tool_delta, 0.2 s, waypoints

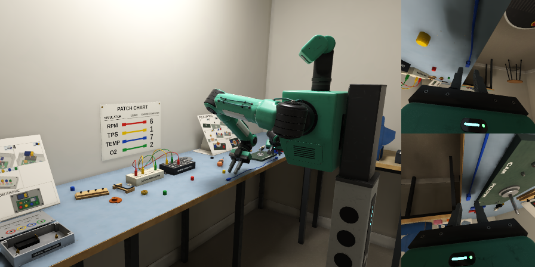R 514 458 1810, 29 71 64, -91 -2 42, 31. L 181 460 1416, -46 70 -55, 77 1 -64, 26. Base. Camera 504, 0 18 98, 100 -3 0

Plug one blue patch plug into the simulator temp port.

R499501510500500500500 L498499511 B500500500
